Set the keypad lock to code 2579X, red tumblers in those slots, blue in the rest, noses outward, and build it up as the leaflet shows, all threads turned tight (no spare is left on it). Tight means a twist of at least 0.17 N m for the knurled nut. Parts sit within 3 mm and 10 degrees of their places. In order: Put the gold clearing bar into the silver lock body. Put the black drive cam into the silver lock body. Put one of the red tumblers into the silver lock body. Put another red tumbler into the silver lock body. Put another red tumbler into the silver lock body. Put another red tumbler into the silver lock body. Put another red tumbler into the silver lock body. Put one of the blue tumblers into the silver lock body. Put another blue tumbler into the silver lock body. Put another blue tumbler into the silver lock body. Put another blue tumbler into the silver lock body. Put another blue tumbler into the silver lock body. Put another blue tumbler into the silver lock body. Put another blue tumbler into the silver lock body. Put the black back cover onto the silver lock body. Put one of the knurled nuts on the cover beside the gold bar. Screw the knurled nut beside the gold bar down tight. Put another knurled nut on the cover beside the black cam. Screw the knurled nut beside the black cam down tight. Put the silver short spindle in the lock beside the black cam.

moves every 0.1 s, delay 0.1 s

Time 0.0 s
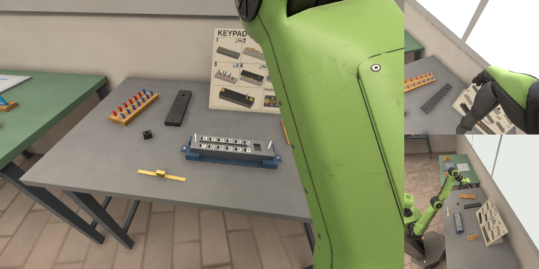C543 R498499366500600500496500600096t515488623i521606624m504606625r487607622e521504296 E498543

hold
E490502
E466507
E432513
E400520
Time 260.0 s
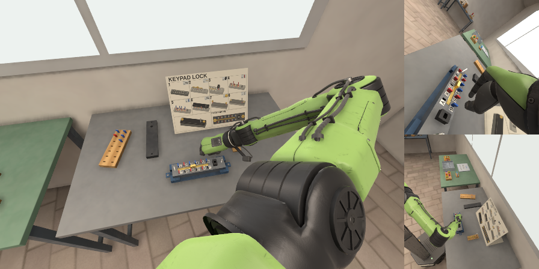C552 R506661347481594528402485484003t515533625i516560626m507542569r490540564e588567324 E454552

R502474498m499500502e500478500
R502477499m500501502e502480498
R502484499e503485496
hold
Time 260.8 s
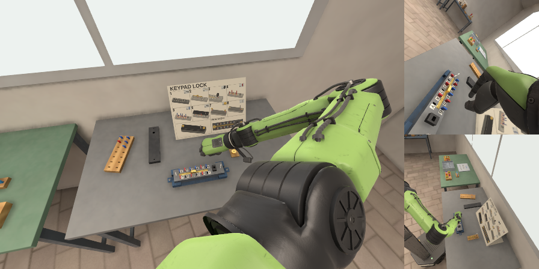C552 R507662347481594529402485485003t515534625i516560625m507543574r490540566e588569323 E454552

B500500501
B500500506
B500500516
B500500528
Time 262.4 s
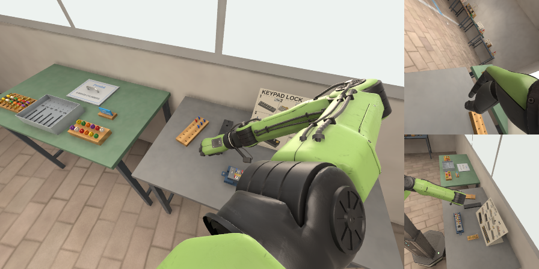C552 R507662347481594530402485484003t515534625i516559625m507543574r490540566e592569320 E454552

B499500571
B499500565
B499500557
B499501548
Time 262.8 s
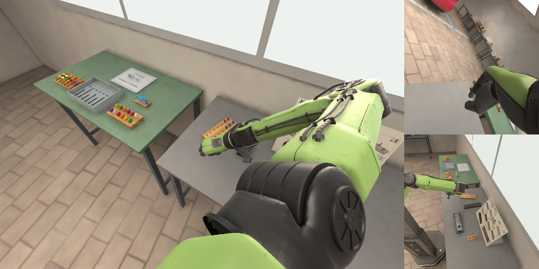C552 R507662347481594530402485485003t515534625i516560625m507543574r490540566e591569321 E454552

B499501539
B499501529
R501501500 B499501518
B500501508
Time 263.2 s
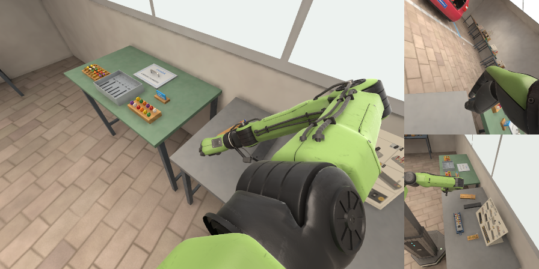C552 R507662347481594530402485485003t515534625i516559625m507543574r490540566e589569322 E454552

hold
hold
hold
hold
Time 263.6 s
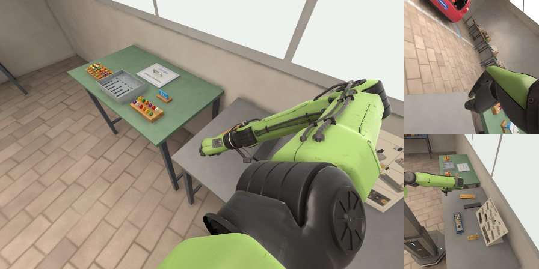C552 R507662347481594530402485485003t515534625i516559625m507543574r490540566e589569323 E454552

R502500510501504500500t500499500i500501500 B500500500
R504500521502508500500
R508500534504513499500
R511499542505516499500
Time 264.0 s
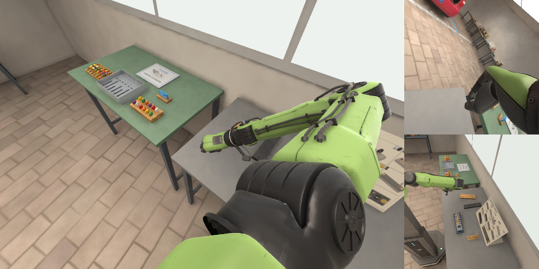C552 R508662353484593533401486492004t515533625i516560625m507543574r490540566e589570322 E454552

R513498545505518500500
R515498544504519501500
R516497542504519501500
R517496540504518501500
